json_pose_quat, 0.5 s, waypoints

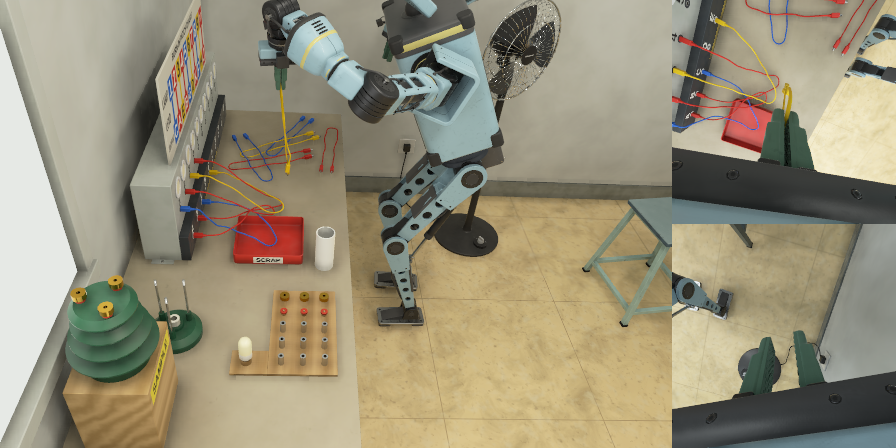R 108 -553 101, 22 12 -97, 49 -87 0, 22. L 492 326 393, 2 -13 -99, -98 -21 1, 3. Base. Camera 387 1773 1117, -4 -77 -64, -100 0 6
{"right": {"position": [0.108, -0.553, 0.101], "rotation": [0.030, -0.959, -0.253, -0.121], "gripper": 0.022}, "left": {"position": [0.492, 0.326, 0.393], "rotation": [0.045, 0.775, -0.628, 0.051], "gripper": 0.003}, "base": [0.000, 0.000, 0.000]}

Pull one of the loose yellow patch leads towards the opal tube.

{"right": {"position": [0.108, -0.552, 0.102], "rotation": [0.029, -0.960, -0.253, -0.121]}, "left": {"position": [0.492, 0.327, 0.393], "rotation": [0.046, 0.775, -0.628, 0.051], "gripper": 0.000}, "base": [0.000, 0.001, 0.000]}
